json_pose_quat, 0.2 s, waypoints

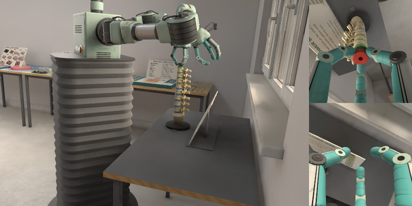R 451 -410 437, 52 -29 -80, -69 -69 -20, 44, tips 0 -30 146, 26 15 147, -26 15 146. L 483 -106 380, 1 0 -100, -75 66 0, 24, tips 0 20 146, 17 -10 146, -18 -9 146. Base. Camera -354 -1343 523, 47 85 -25, 88 -47 5
{"right": {"position": [0.451, -0.410, 0.437], "rotation": [0.026, 0.865, -0.392, 0.313], "gripper": 0.044, "thumb": [0.000, -0.030, 0.146], "index": [0.026, 0.015, 0.147], "middle": [-0.026, 0.015, 0.146]}, "left": {"position": [0.483, -0.106, 0.380], "rotation": [0.004, -0.413, 0.911, 0.001], "gripper": 0.024, "thumb": [0.000, 0.020, 0.146], "index": [0.017, -0.010, 0.146], "middle": [-0.018, -0.009, 0.146]}, "base": [0.000, 0.000, 0.000]}

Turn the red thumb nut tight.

{"right": {"position": [0.452, -0.410, 0.436], "middle": [-0.025, 0.014, 0.147]}, "left": {"position": [0.484, -0.107, 0.379], "rotation": [0.003, -0.116, 0.993, 0.000], "gripper": 0.009, "thumb": [0.000, 0.009, 0.141], "index": [0.003, -0.001, 0.138], "middle": [-0.002, -0.003, 0.138]}}
